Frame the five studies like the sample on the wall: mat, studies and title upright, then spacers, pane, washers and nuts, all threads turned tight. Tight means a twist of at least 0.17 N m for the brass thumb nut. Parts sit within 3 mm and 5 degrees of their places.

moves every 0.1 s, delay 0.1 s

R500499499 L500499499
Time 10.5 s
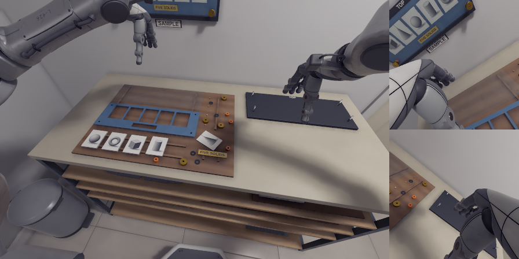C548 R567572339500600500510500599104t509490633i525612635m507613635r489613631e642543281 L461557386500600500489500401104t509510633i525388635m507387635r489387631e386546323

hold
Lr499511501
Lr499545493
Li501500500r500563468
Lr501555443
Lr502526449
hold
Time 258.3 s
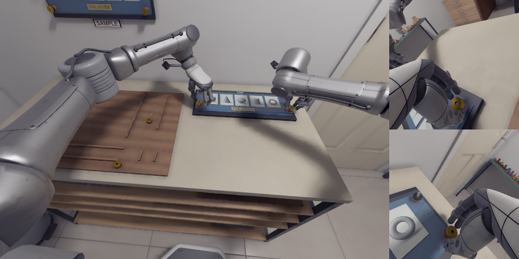C548 R600614384500600499596501528029t515528634i526574635m507574635r489544571e624553302 L504614392500600499418501557030t515472634i526426635m506427636r489456569e434555340

R499498498500455500500e526491472 L497499499500454500500
R500498498501451500500 L497499498501451500500
R500498498501454500500 L498499498501453499500e465478491
R500499498500457501500 L500499499501456499500
R500499499500458501500 L500499498500459499500e485492495
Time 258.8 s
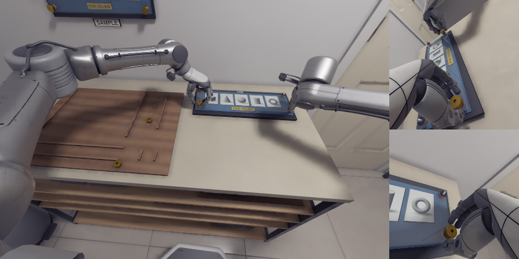C548 R600614384501600499552500586029t515528634i526574635m507574635r489543571e637549289 L503614393499600500401498485030t515472634i526426635m506427636r489456571e412547337

R500499500501459501500 L500500497500461499500
R500499500501460501500 L500500498501460499500e492535496
R500499499500460501500e501484497 L500499500502460499500
R501498499500460501500 L499500500501460499500
R501497500500461501500 L500498499501461500500
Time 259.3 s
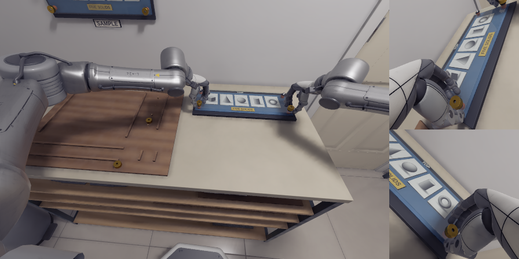C548 R600615384501600499479502598029t515528634i526574635m507574635r489543571e641543281 L503614392500600499437499422030t515472634i526426635m506427636r489456571e407553334

R500498500500462501500 L499499499501461501500
R498497500500461500500e491525518 L500500500501460501500
R498498500500455500500 L500500500500455501500
R499500499499449501500i500499500m500499500 L500499499500450501500t500499500i500502500m501502500e549501511
R498499499499446501500t501504500i500495500m500496500 L500499499500447501500t501496500i500505500m501505500
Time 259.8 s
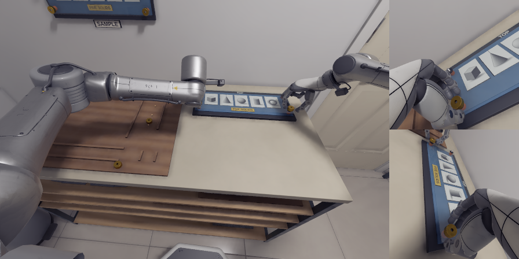C548 R601615384502600500418501558029t515528634i526574635m507574635r489543571e638548287 L504614393501600500507500400030t515472634i526426635m506427636r489456571e419560338

R497498499499447500500 L499499499500448502500i500505500m500505500e556499507
R497498499499457500500i500501500m500496500 L499499498499457502500t501496500i500505500m500506500e548488505
R498497498499470500500t500503501i500502500m500496501 L499498498500470502500t501497500i500504500e533487502
R499497497499494499500i500502500m500496501 L499498498500494501500t499500500i500501500m500501499
R498498497499517499500t500503500m499500500 L499498499500517501500t500494499i499502499m500503498r500500499
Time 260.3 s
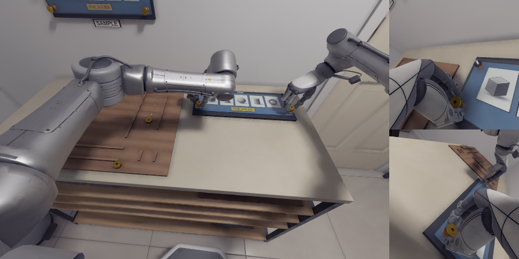C548 R600614385499600502402499480022t516532634i526573636m507569635r489543571e619554307 L503614392501600501577500436021t515469634i526433636m507432636r489456571e441557340

R500499497499536499500i500497499m500498498e531497471 L499498499500536501500t501488497i499505498m499507497r500500497e469493499
R500499498499548499500t501509497i499494499m500495497r500500497 L499499498500547500500t501485496i499506498m499508497
R499498498500554500500t501514495i499492498m500492497 L498499499500553499500t501486495r500500497e451490494
R499498498501554500500t501513495r500500497 L497499499500553499500t501486496i499507498m500508497r500500497
R499498498501548501500t501513496i499493498m499491497r500500497e519476472 L497498499500548499500t501486496r500500497
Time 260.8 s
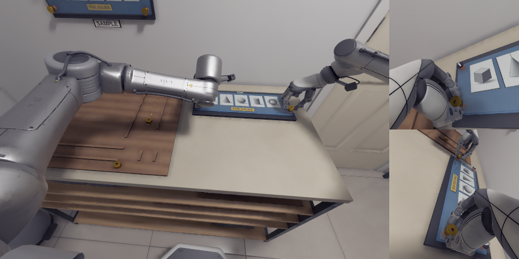C548 R600615384502600499409502542018t516535634i526570635m507568635r489544569e634550291 L504614393500600500524500403017t516467634i525434635m506433635r489456568e425553339

R499498498502543501500t501512496r500500497 L497498500500542499500t501486496r500500497
R498498498501540501500t501513496m500492497r500500497 L497499500500540499500t501486496m500508497r500499497
R498498498501540501500t501513496r500501497e505507492 L497499500500540499500t501486496r500499497
R498498499501541500500t501513496r500501497 L497499500500541499500t500486496r500499497
R498498499502541500500t501513496r500501497 L497499500499541499500t500486496r500499498e498478499
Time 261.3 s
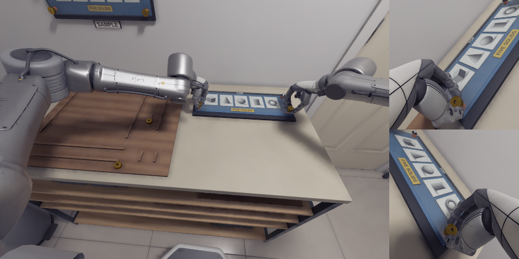C548 R601615384501600498466502594017t516536633i526570635m507567635r489544565e641543281 L504615392500600500447500415017t516467634i526434635m506434635r489455563e409549335

R498498500502541500500t500513496r500501497 L497499501499540499500t500486496
R498498500501540500500t501513496 L497498501500538499500t500486496r500498499
R498498500500540499500t501513496r500501499 L498498502501539500500t500486496e513513505
R498498501500541499500t501513496r500501499 L498498501500541500500t500486496e519532507
R498498501500543499500t501513496m500494498 L498499501499543499500t500487496
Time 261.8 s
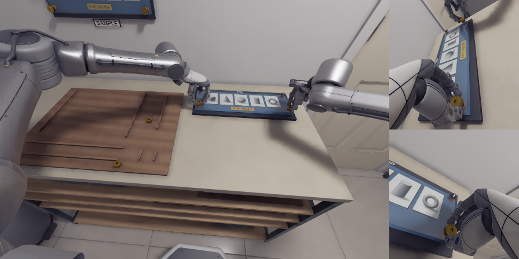C548 R600614384500600499538501592017t516535634i526570635m507567635r489545561e639549286 L503614393499600500404499471017t516466634i526434635m506434635r489453560e410543336

R499498501500548500500t501514496 L499499500499548499500t500487496
R499497501500550499500t500510497i499497499m500496498e467511537 L499498500500549499500t500492498i499505499m500505498
R499498501500542499500t500503500i500499500m500499500 L500498500499541499500t500498500i500501500m500501500
R499497500500529499500t500501500i500501500m500501500 L500498499499529500500t500501500i500500499m500500499
R499497500500515499500t500500499i500502500m500501500 L500499498500515501500t500501500i500500499m500499500
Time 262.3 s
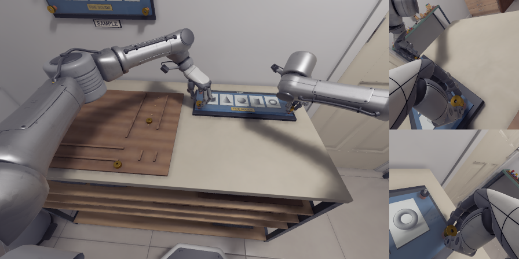C548 R600615384499600499593501536018t516533634i525568635m507566635r489546560e626555300 L503614393501600500413501549017t516466634i526432636m506433636r489453560e430554340

Ri500502500m500501500 Lt500501500
Rt500500499i500502500m500501499 L499498498500501500500t500501500i500499500m500499500
Rt500498500i500504500m500504500 Lt499504500i500497500m500496500
R499499499i500502500 Li499495500m500495499
Rt500498500m500503500 Lm500495500r500501502
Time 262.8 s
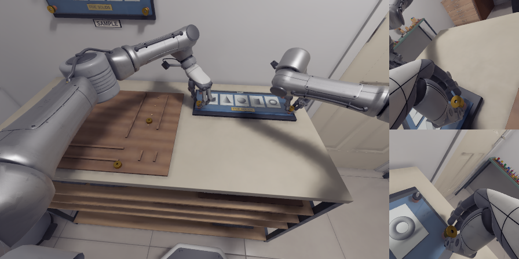C548 R600614384499600499597501524023t515531634i526571635m507569635r489546560e623556303 L503614393500600499420501560022t515469634i526431635m506431635r489453560e436555341

R499499499500496500500m500502500r500499503 L499499499500496500500r500502505
R499499499500486500500t500499500m500502500r500498506 L499499499500486500500m500499500r500501506
R500498498500473500500t500499500r500498508e516493485 L498499499500473500500r500501506e466497496
R499498498500459500500i500501500r500498507 L498499498501459500500t500501500r500501505
R499498498501452500500r500499505 L498499498501452500500r500502504
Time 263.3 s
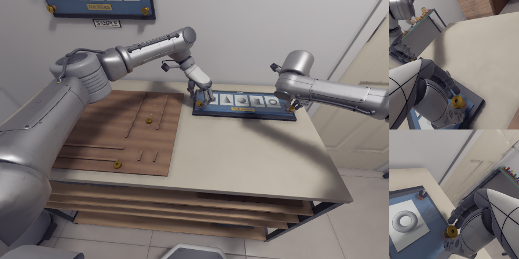C548 R600614384500600499590501543028t515529634i526573635m507573635r489544566e627554299 L503614393500600499410500543029t515472634i525426635m506426635r489455566e428554339

R500499498501453500500r500500503e524491471 L499498498500453499500r500501503e462478492
R501498499501456501500 L499499499500456499500
R500498499500459501500r500500501 L499499499501459499500e486471495
R500499499500462501500 L500500497501462499500e489492496
R500498499501463501500 L500499496501464499500e489524497
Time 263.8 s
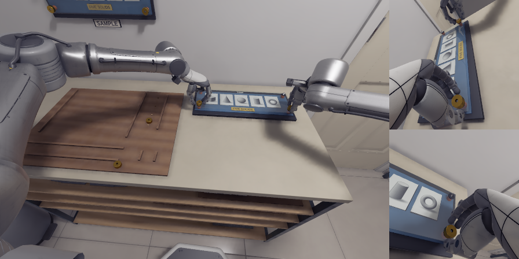C548 R600614384501600499530501595029t515528634i526573635m507573635r489544571e639549285 L503614393499600499407499463030t515472634i525426635m506426635r489456571e410541336

R499499499501462501500 L499500498501462499500e495535499
R499498500500460501500 L499500500501460499500
R501498500500461501500 L500499500501460500500
R501498500500462501500 L500500499501461500500
R500497500500462500500e491510516 L500499499501461500500
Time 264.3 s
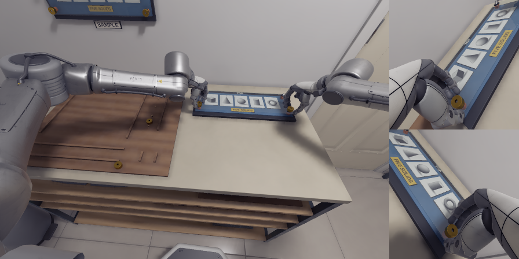C548 R601616384501600499461501592029t515528634i526573635m507573635r489543571e641543281 L503615393500600499453500412030t515472634i525426635m506426635r489456571e409553335

R498497501500459500500e488526520 L500499499500459501500e532507509
R498499499500453501500 L500499499500454501500
R499498499499448501500t500501500m500498500 L500498499500449501500t500498500i500501500m500502500
R498498499499446501500t500503501i500496501m500495501 L500500499500446501500t501496500i500504500m500504500e554510507
R496498499499449500500i500492500m500496500 L500500499500450502500m500504500e555498506
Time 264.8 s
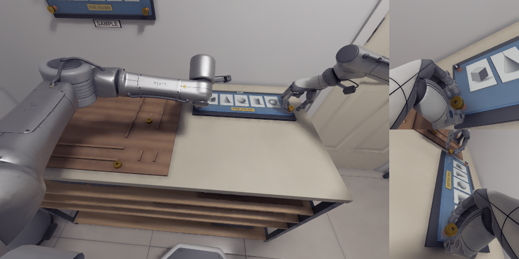C548 R601615385501600501406501535029t515528634i526574635m507573635r489543571e634552292 L503614393502600500531499405030t515472634i525426635m506426635r489456571e425557339

R497498498499460500500t501504500i500502500m500501500 L500499498500460502500t501496500i500504500m500504500e545486504
R498497498498477499500t501505500 L499497498500477502500t500501500i500504500m500504500
R498498497498501499500t500504498i499497499m500497499 L499497498500501501500i500504500m500504500
R498499498499523499500t501508497i499492499m500492498r500501497 L498498498500523501500t500499500i500499500m501500500e482494500
R500499498500540499500t501513495i499489498m500490497r500500497 L498498498500540500500t501492498i500501499m500502498r500500499
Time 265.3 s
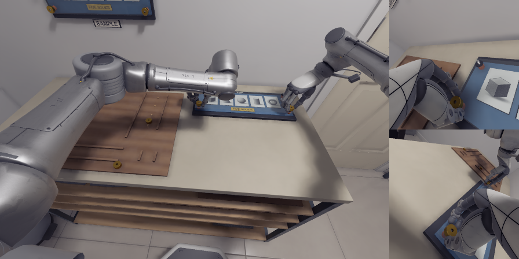C548 R600614384500600501402500482023t516533634i526574635m507572635r489543571e619554306 L504614392500600500575500434022t515470634i525432635m506432635r489456571e440554340

R500498497500550500500t501514496r500500497e540491458 L499499499500550499500t501486496i499504498m500505497r500500497e454491496
R500498498501555500500t501513497r500500497 L498500499500553499500t501485496i499506498m500506497
R499498498501553500500t501512497r500500497 L497499500500551499500t501487497m500506498r500500497e455495491
R499498498501547501500t500512497m499493498r500500497 L497499500500547499500t500488497r500500497
R499498499501543501500t501512496r500501497 L498499500500543499500t500488497r500500497e471493492
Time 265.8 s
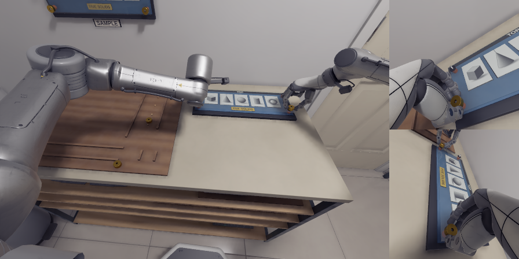C548 R601614384502600499422502563017t516535633i526569635m507568635r489544566e638547287 L503614393499600500500500400017t516466633i525432634m507433634r489456568e419549339

R498498499501542501500t501512496r500501497e507500489 L498499500500541499500t500488496r500500497
R498498499502542500500t501512496r500501497 L498499501500541498500t500488497r500499497
R498498499502542500500t501512496r500501497 L498499500500542499500t500488497r500499497
R498498499501540500500t501512496 L498499500500540499500t500488497r500499497
R499498500501539500500t501512496r500501499 L498499501500538499500t500488497i499506499
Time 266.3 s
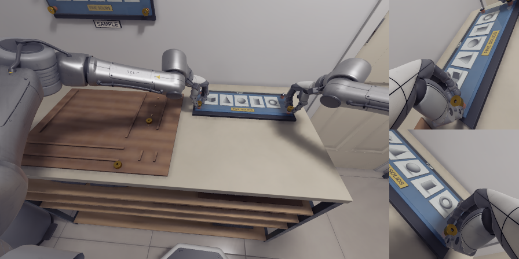C548 R600615384501600499489501599017t516535633i526569635m506567635r489545562e642548280 L503615392499600500430499429017t516466634i525432634m507433634r489455563e408544335

R499498500501538500500t501512496r499501499 L498499501500537499500t500489496r500499498e512503505
R499498500500540500500t501513496e484509524 L499499501499539499500t500489496e514530507
R499498501500542499500t501513496 L499499501499542499500t500489496r500498499
R499498501499546499500t501513496m500495498 L499499500499547499500t499488497
R499498500499550500500t501512496i499495499m500496498e468510538 L500499500499551500500t499490497i499506498m500505498
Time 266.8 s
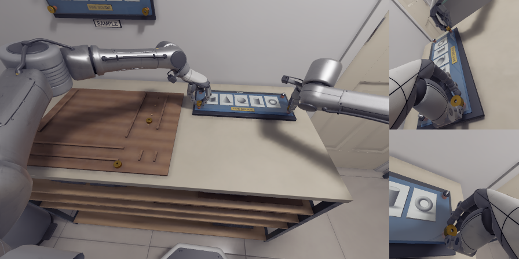C548 R600614384500600500558500581017t516534634i526568635m506566635r488546560e636553289 L503614393500600500400500493017t516465633i525432635m507433634r489454560e413548337

R499498500500546499500t500506498i500498499m500498499 L500499499499546500500t500496499i500503499m500503499r500501500
R499498500499536499500t500501500i500501500m500501500 L500499499499535499500t500501500i500501500m500501500
R499498499499521499500t500501500 L500498498499521500500i500499500m500499500
R499498499499508499500t500501500i500502500m500501500 L500499498500509501500t500501500
Rt500500499i500502500m500501500 Li500499500m500499500
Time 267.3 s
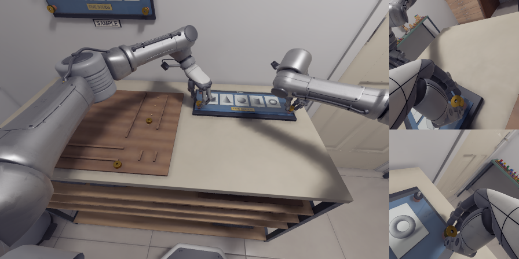C548 R600614384499600500597501525020t515532634i526568635m506567635r488546560e624558302 L503614393501600499419501559019t516467634i526431635m507432635r489454560e435554340

Rt500499499i500503500m500502500 Lt500501500i500498500m500498500
Rt500498499i500503500m500503500 Lt500503500i500497500m500497500
Ri500501500m500503500
R499499499500497500500t500499500 L499498498500497500500m500498500r500501502
R499499499500487500500t500499501i500501501m500503501r500498505 L499498498500487500500t500501500i500499500r500501506
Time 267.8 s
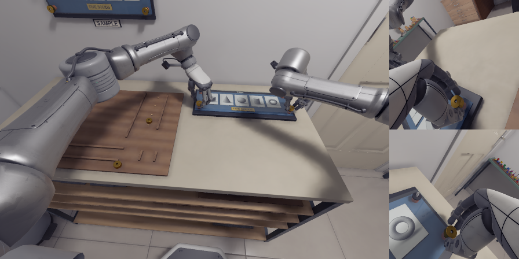C548 R600614384500600499597500524025t515530633i526572635m506570635r488546560e623557303 L503614393500600500420500560025t515470634i526428635m507428635r489454560e436554341

R499499499500475500500t500499501m500503500 L498499499500474500500t500501500m500499500r500503507e468499496
R499498498500461500500t500499501r500500507 L498499499500461500500t500502500i500499500r500502507
R500498498500452501500i500501500r501499506e528489469 L498499498500452500500m500499500r500501505e453487492
R500499498501452501500t500499500r501499505 L499499498501452499500r500500504
R500498498501456501500r501499504 L499499498501456499500t500501501e473471492
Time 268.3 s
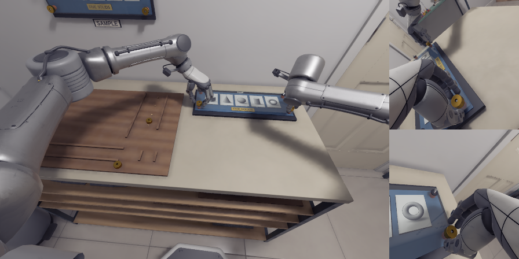C548 R600614384501600498572501570029t515528634i526573635m506574635r489545567e633554293 L503614393498600499401499511029t515472634i526427635m507427635r489457569e418551338

R500499499501459501500 L499499498501460499500
R500499499501461501500r500500501 L499500498501462499500e489490496
R500499499501462501500 L500500497501463499500e488522497
R500499499500462501500 L500500498501462499500e494535499
R500498499500460501500e500480500 L499499499501459499500
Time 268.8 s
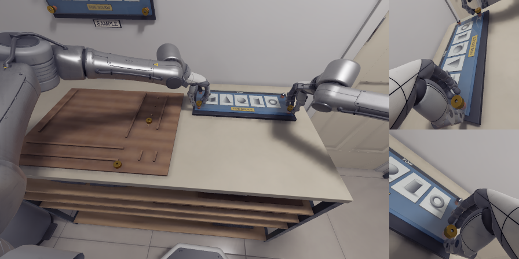C548 R600614384501600499504501600030t515528634i526574635m506574635r489544571e641549281 L503614393499600499419499441030t515473634i526426635m507427635r489457571e407544335

R501498500500459500500 L500499500501458499500e511520503
R501496500501460500500 L501498499501459500500
R499500500500460501500 L500502499500460501500
R499497501500458501500 L500499500501458501500
R498498500499452501500e479533531 L500499499501452501500e541508509
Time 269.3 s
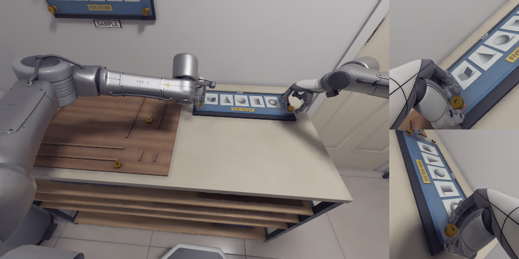C548 R601615384502600500436501577030t515528634i526573635m506574635r489544571e640544284 L503614393501600499480500402030t515473634i526426635m507427635r489457571e414555337

R498498499499447500500t500503500i500497500m500498500 L500499499500448501500t501496500i500503500m500502501
R498499498499446500500t501504500i500495500m500496500 L500499499500446501500t501494500i500505500m500504501e555510507
R497497499499451500500t501504500 L500499498500451502500m500504500e552497505
R497497498499461500500t501504500i499500500m500496500 L499499498500461502500t501495500i500505500m500506500e542487503
R498498497499479500500m500496500 L499498498500479502500t500497499i500501500m500501499
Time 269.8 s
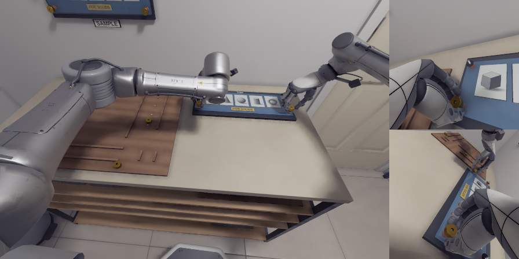C548 R600614385500600502400500497024t515531634i526571636m506571635r489544571e624554302 L503614393501600500565499424022t515469635i526431635m507430636r489457571e436557340

R499498497499503499500t500503500m500496500 L499498499500503501500t501492498i499502499m500503499r500499498
R500498498499525499500t500501500i500497500m500500499 L499498499500525500500t501487496i499504498m500505497r500500497e480493500
R500498498499542499500t500506498i500495499m500498499r500500498 L498498499501541500500t501485495i499506498m500507497r500500497
R500499498500551499500t501510497i500493498m500495498r500500497 L498498499501551500500t501485495i499507498m500508497r500500497
R500499498500555500500t501513496i499492498m500493498r500500497e535487457 L497498499500554500500t501485496r500500497e451491493
